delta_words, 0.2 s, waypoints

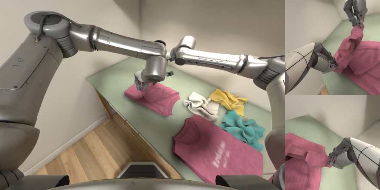R 126 413 591, -6 100 5, -64 -7 77, 0, tips 17 43 135, 27 56 136, 7 56 136, -11 51 131. L 2 414 416, -6 100 3, 43 6 -90, 0, tips 17 -43 135, 24 -58 136, 5 -57 137, -11 -51 132. Base. Head 0 49. Camera 1331, 0 76 66, 100 0 0

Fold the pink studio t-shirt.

R right 12 down 16 near 7 tipaway 1 tipleft 3t504536482i493477489m499489494r500500500 L right 16 down 15 near 10 tipaway 2 tipleft 2t505463481i497522489m500513493r500499500 B500500500 E499500
